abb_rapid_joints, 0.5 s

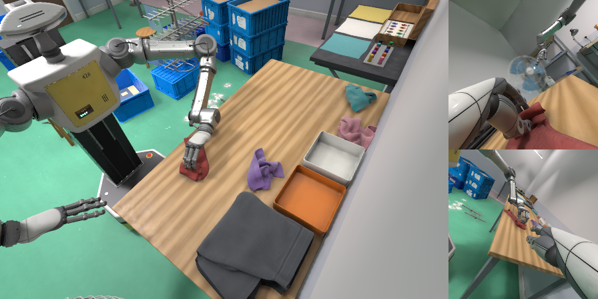R joints 44 99 -44 119 137 -47 -54, 509 -350 920, 7 20 -98, 32 92 21, 39, tips 30 105 101, 29 155 104, 5 166 110, -18 153 110. L joints 65 64 -92 113 59 18 11, 604 67 835, 22 -65 -73, -23 69 -68, 18, tips 16 -33 134, 25 -68 135, 7 -68 136, -11 -68 131. Torso joints 603. Base. Camera 1083 -253 1601, -42 47 -78, 80 60 -7
T_ROB_R: MoveAbsJ [44.5,98.6,-44.3,118.6,136.8,-47.5,-53.8], vmax, fine, tool0;
T_ROB_R: g_MoveTo 39.2;
T_ROB_R: Set_thumb [30.4,104.7,101.1];
T_ROB_R: Set_index [28.7,154.6,104.4];
T_ROB_R: Set_middle [4.9,165.6,109.6];
T_ROB_R: Set_ring [-18.4,152.9,109.9];
T_ROB_L: MoveAbsJ [64.6,63.6,-92.4,113.2,59.1,18.4,11.4], vmax, fine, tool0;
T_ROB_L: g_MoveTo 18.5;
T_ROB_L: Set_thumb [15.7,-33.2,134.2];
T_ROB_L: Set_index [24.9,-67.9,135.3];
T_ROB_L: Set_middle [6.8,-67.9,135.6];
T_ROB_L: Set_ring [-11.0,-67.8,131.0];
Set_torso [603.3];
Set_base [0.0,0.0,0.0];

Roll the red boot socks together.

T_ROB_R: g_MoveTo 39.5;
T_ROB_R: Set_thumb [30.1,103.8,101.9];
T_ROB_R: Set_index [29.0,154.6,104.7];
T_ROB_R: Set_middle [4.9,166.0,109.2];
T_ROB_R: Set_ring [-18.8,156.2,105.5];
T_ROB_L: MoveAbsJ [68.3,64.5,-94.4,114.6,58.8,13.1,14.0], vmax, fine, tool0;
T_ROB_L: Set_thumb [15.8,-32.4,134.5];
T_ROB_L: Set_index [24.9,-67.7,135.3];
T_ROB_L: Set_middle [6.8,-67.6,135.7];
T_ROB_L: Set_ring [-11.0,-68.8,131.0];
Set_base [0.2,0.0,0.0];
